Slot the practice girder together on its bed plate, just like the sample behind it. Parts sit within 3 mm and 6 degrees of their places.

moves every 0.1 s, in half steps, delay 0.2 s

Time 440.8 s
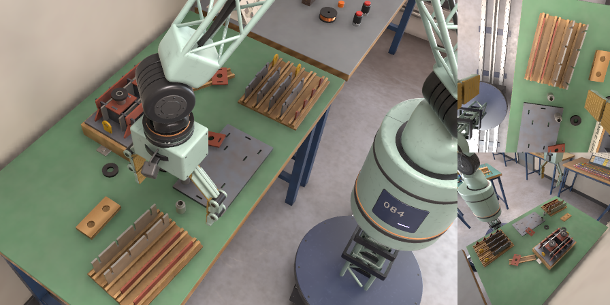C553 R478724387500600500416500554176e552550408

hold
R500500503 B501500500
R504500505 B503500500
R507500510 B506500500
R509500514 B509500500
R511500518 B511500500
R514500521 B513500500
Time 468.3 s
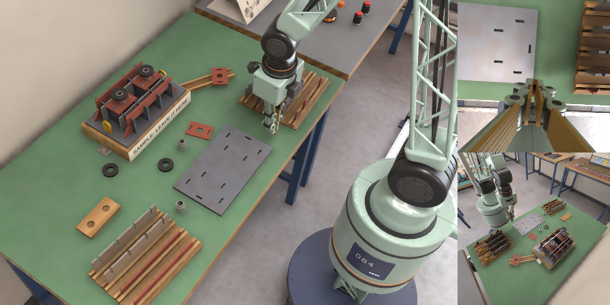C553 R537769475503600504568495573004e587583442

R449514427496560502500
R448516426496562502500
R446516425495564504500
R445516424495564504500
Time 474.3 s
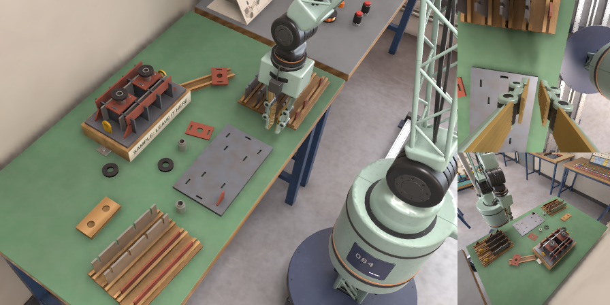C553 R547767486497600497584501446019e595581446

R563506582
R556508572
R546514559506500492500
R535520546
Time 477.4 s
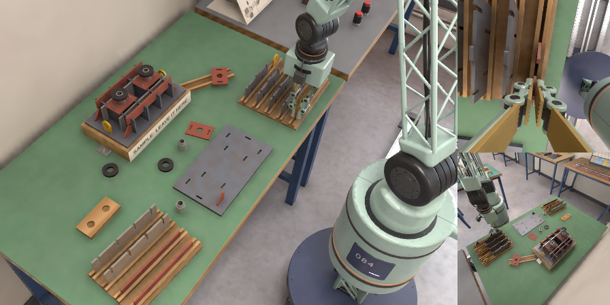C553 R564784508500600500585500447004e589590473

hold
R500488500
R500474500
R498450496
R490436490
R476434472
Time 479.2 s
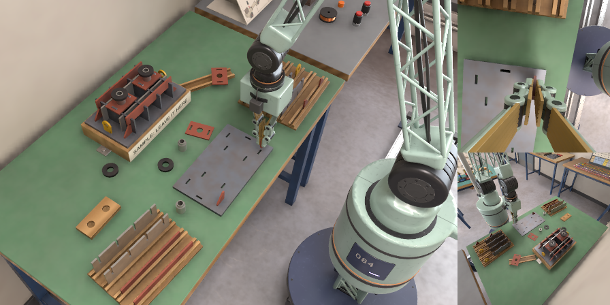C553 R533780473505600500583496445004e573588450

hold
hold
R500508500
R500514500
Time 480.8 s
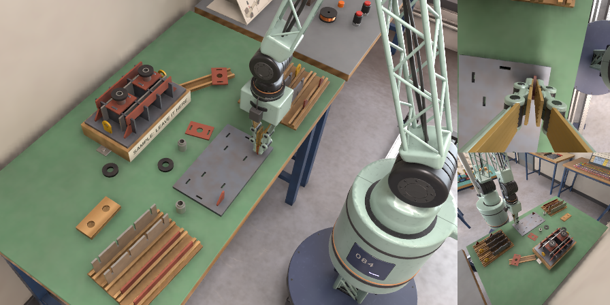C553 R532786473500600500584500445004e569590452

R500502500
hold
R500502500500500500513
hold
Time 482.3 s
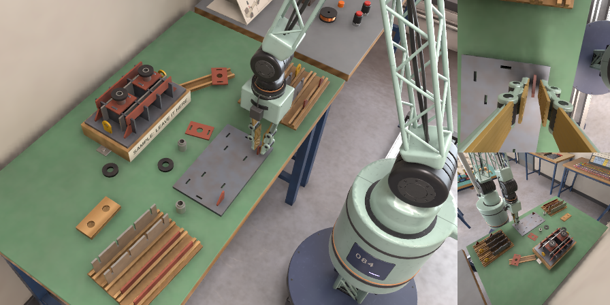C553 R532781473500600500584500445019e574588449

R523430532
R541452555
R553476572
R563496587
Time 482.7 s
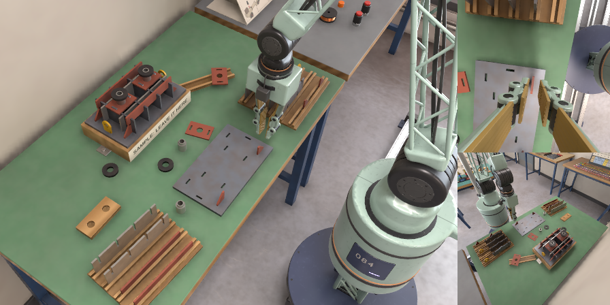C553 R537766479499600500584501445019e591582444

R567502590502498497500
R569504594
R571504593
R571506593
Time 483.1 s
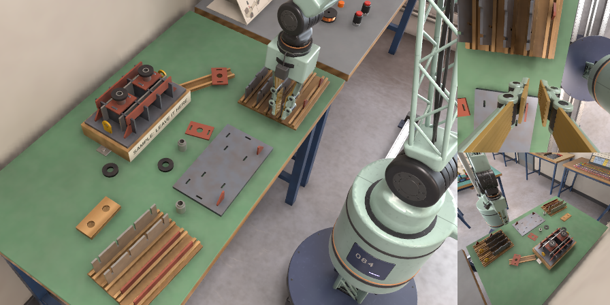C553 R551766497498600498584501446019e597582452

R569504591
R571504593
R572504591
R571506593504498495500
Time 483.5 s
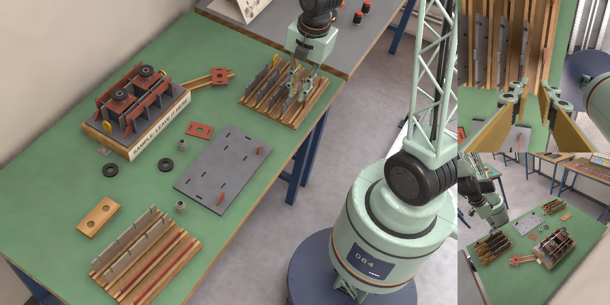C553 R565766516498600498584501446019e602584462

R567506590
R564506585
R558508576
R547514560
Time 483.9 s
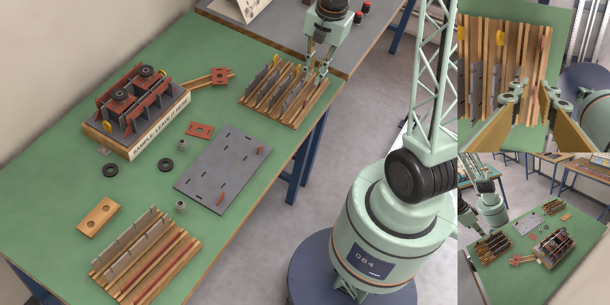C553 R581767537497600498585501447019e606586473

R535520546
R522518531
R514512518
R507506508
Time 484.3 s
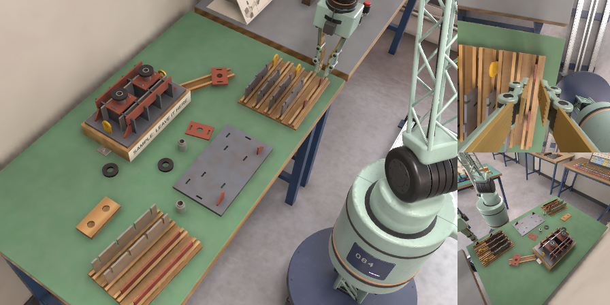C553 R587770545498600498585501447019e608589481

hold
hold
hold
R499510502
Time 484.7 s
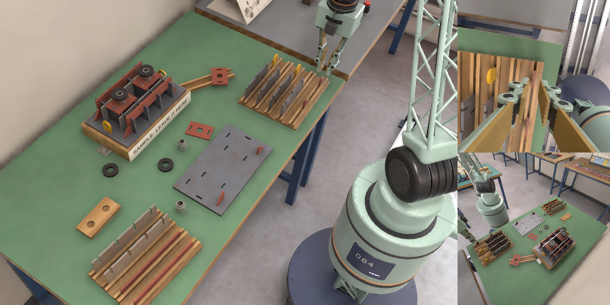C553 R588771546500600500585500447019e608589482

R499520502
R499536502
R500546500
R500548500
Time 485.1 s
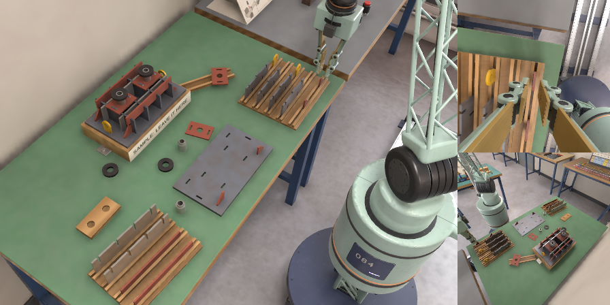C553 R588775546500600500585500447019e607591485

R500540500
R500526500
R500516500
R501506498
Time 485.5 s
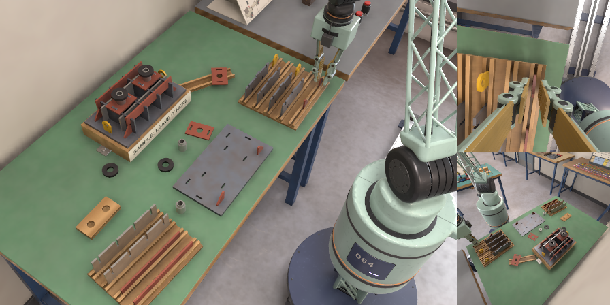C553 R588783546500600499585500447019e605595493

hold
hold
hold
R500500500500500500481
hold
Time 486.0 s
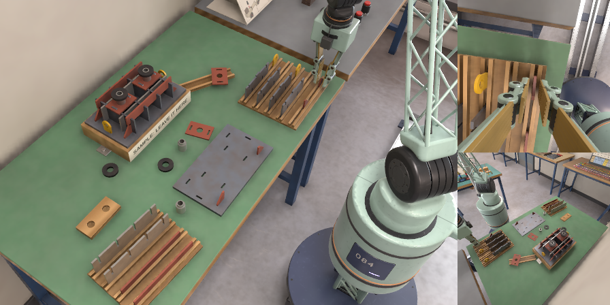C553 R588784546500600500585500447019e604595493

hold
hold
hold
hold
hold
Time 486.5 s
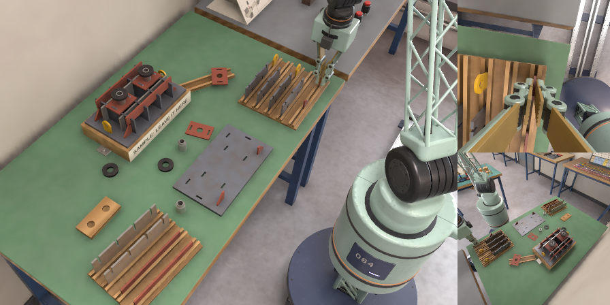C553 R588784546500600500585500447004e604595493

hold
R500490500
R500476500500498500500
R497452498500496500500
R490434493500492500500
R475426476500482500500
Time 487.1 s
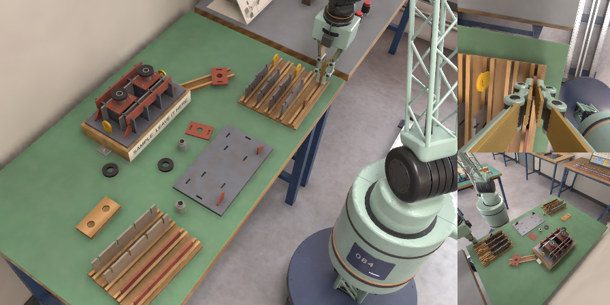C553 R587779546499600500585501448004e606593489

R459432462500468500500
R443452445498454499500
R432474437497444500500
R423492430496438502500
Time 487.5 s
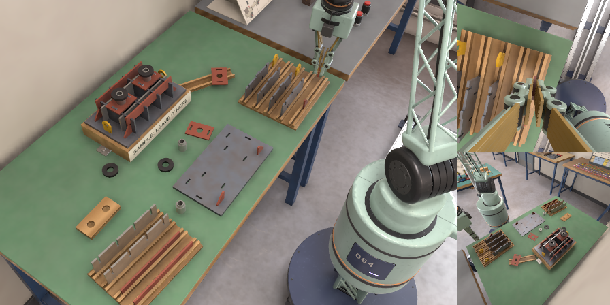C553 R580765539500600502595500468004e606586472

R419498425496434505500
R419502422496432505500
R420502423495434504500
R419502422494434505500
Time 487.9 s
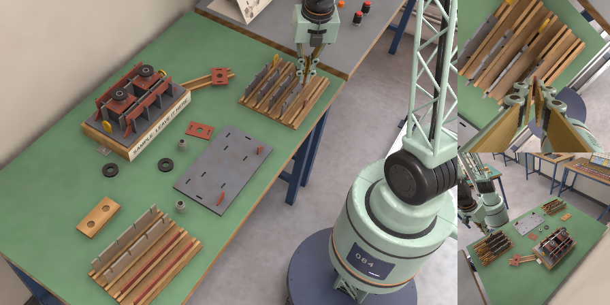C553 R563764524501600502599499514004e600584463

R419502422494432505500
R419504422494432505500
R419506422494434505500
R420512423494434505500
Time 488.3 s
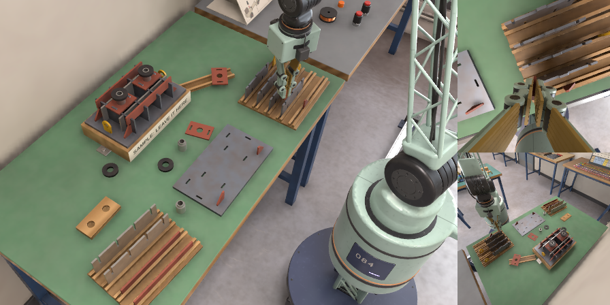C553 R544765506501600501577498564004e593584456

R420516423494434505500
R419520425492434504500
R419518425492434504500
R419518425492434504500
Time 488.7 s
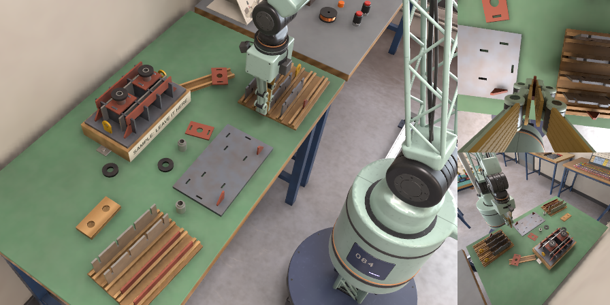C553 R528768490501600500539500592004e583585452

R420518423494434505500
R419520422495434504500
R420520423495436504500
R419518425493434502500
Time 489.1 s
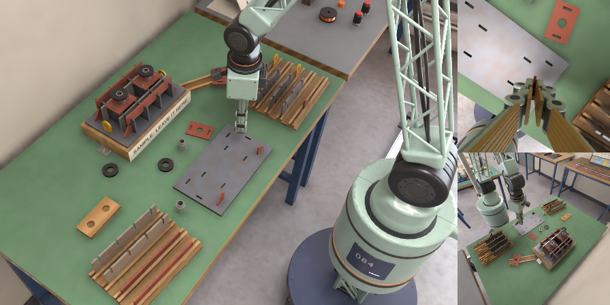C553 R513771476502600499498501600004e571589448

R419518425493434502500
R420518423493434502500
R422520424495436504500
R427518431495442504500
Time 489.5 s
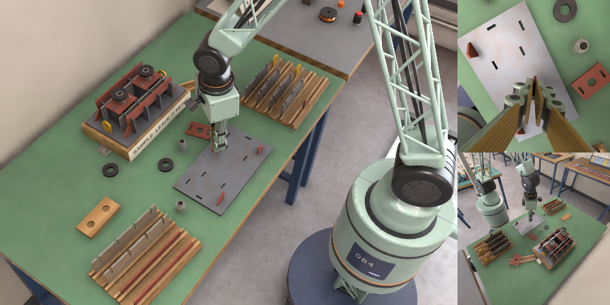C553 R496774461504600499452503588004e558593441

R434518438495448504500
R449522452493458502500
R462524464495468504500
R475520476496480502500
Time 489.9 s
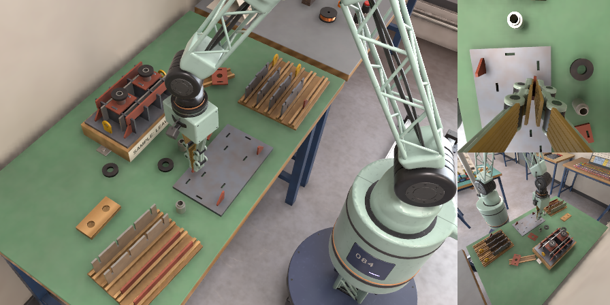C553 R483778448505600499423504563004e547598436

R485514486498488503500
hold
R498502499
hold
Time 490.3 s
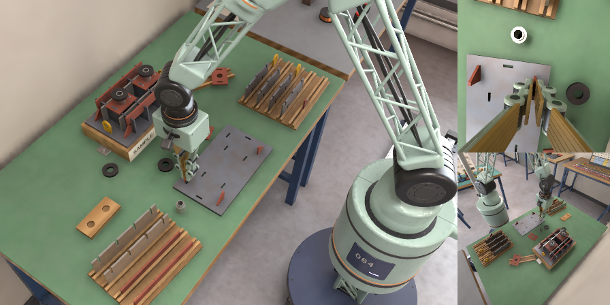C553 R479781444504600498416504555004e543600435

hold
R498508499
R498514499
R498514499
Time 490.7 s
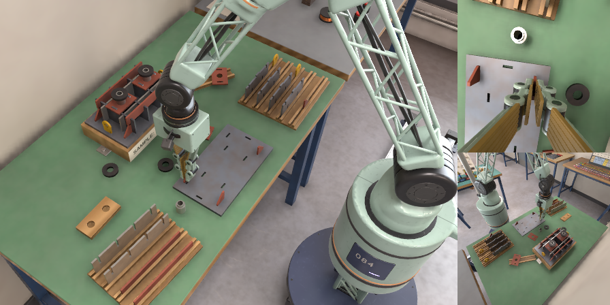C553 R479782444503600498417504555004e543600435

R500508500
R499504502
hold
R496504502
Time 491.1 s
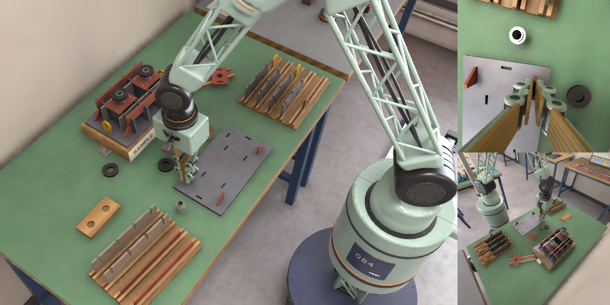C553 R479784444504600498417504555004e541601435

R496504502
R499508502503500502500
R501508498504500505500
R502508497502500507500
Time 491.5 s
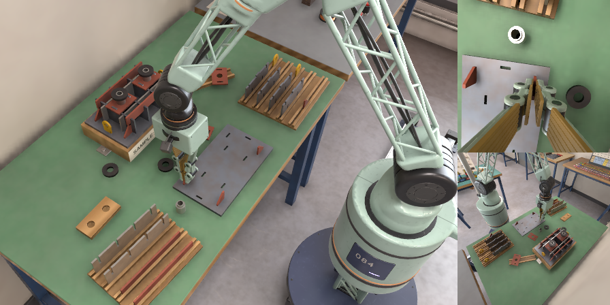C553 R479785445504600498417504555005e540602435

R501506498502500504500
hold
hold
hold
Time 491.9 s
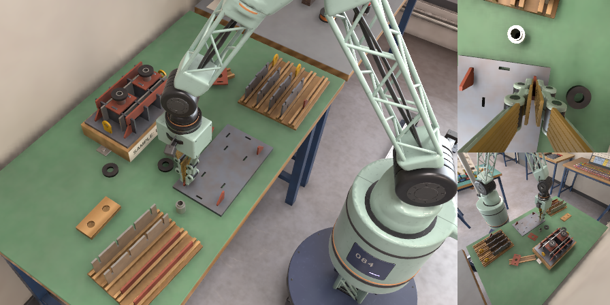C553 R479786444500600501417499555004e541601434

R500500500500500500500
hold
hold
hold
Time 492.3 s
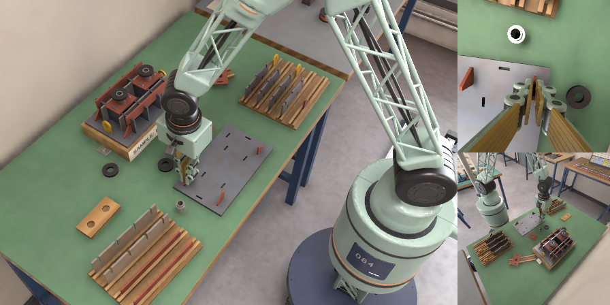C553 R479786444500600501417499555004e541601434

R500500500500500500513
R500500500500500500500
hold
hold
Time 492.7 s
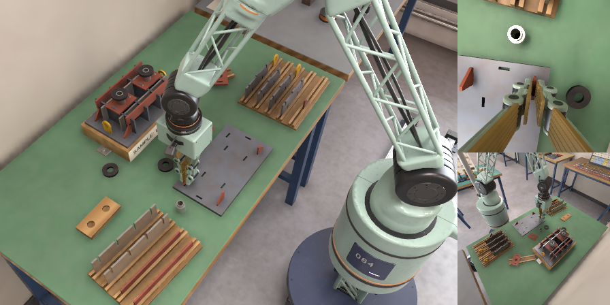C553 R479786444500600501416499555019e541601434

hold
hold
R500492500
R500478500
R500454500498500499500
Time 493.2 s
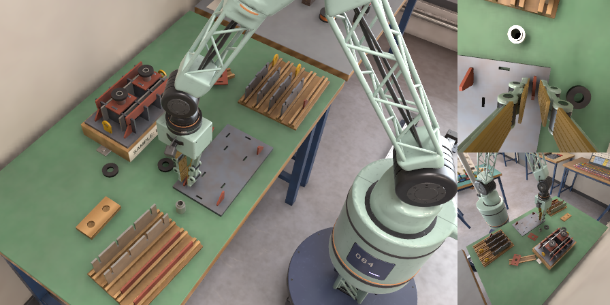C553 R479785444500600501416499555019e542601434

R502436501
R513426510
R527428520
R546448539
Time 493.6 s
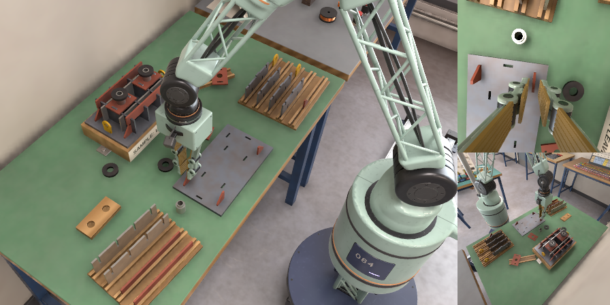C553 R481771446500600500416500555019e552595433

R562470551
R575490563
R584498568501498498500
R585502571
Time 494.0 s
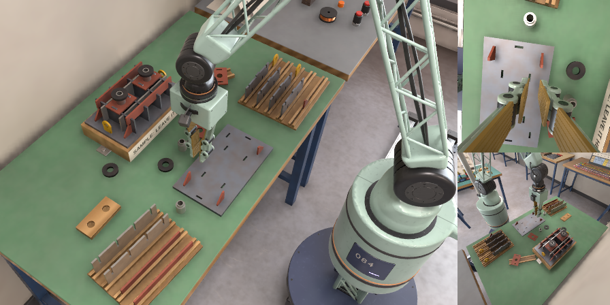C553 R494765457499600499416500555019e565589436

R587502570
R585502571
R585502571
R585502571
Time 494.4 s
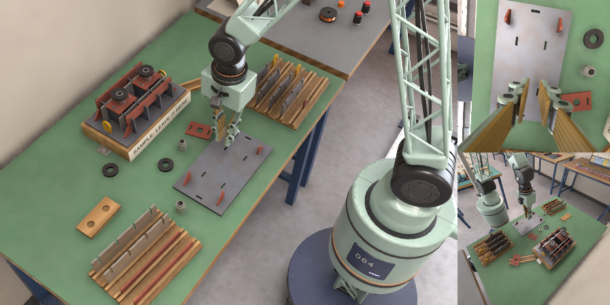C553 R510766469498600499416499554019e576586442

R587502570
R586502572
R587504570504498495500
R586502569
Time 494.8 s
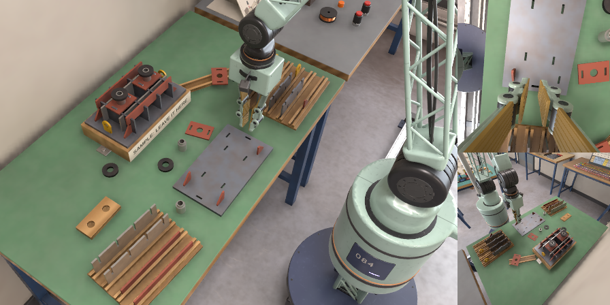C553 R527766484498600498416499554019e585584448

R587502570
R586502572
R586502572
R586502569
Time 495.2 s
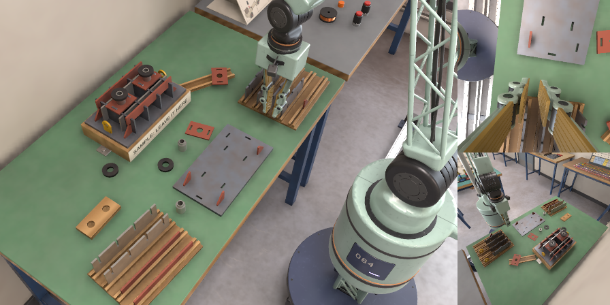C553 R545766499497600498415499553019e593583454

R584502568
R578506563
R568510556
R555518543
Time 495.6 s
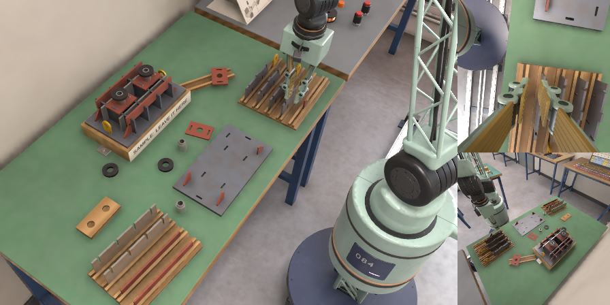C553 R562766513497600498415499553019e600583460

R541522533505498494500
R524520521
R516512512
hold
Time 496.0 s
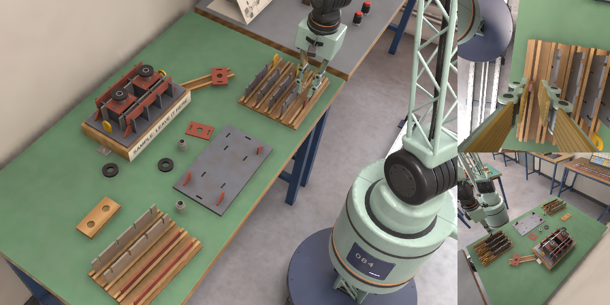C553 R571770520498600499415499553019e602585467

hold
hold
hold
R500510500
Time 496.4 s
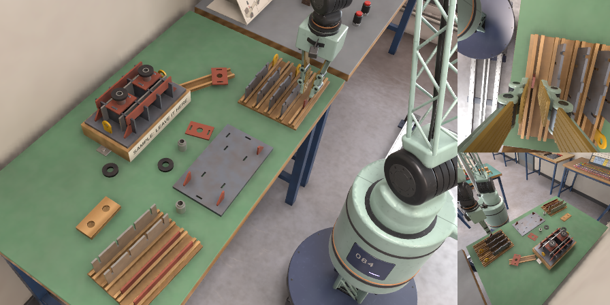C553 R572771521500600500415500552019e601585467

R500520500
R500536500
R500546500
R500548503
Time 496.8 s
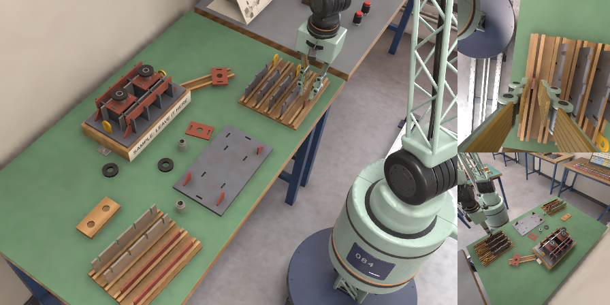C553 R572775520500600500415500553019e599587471

R500540503
R501526498
R500516497
R500506500
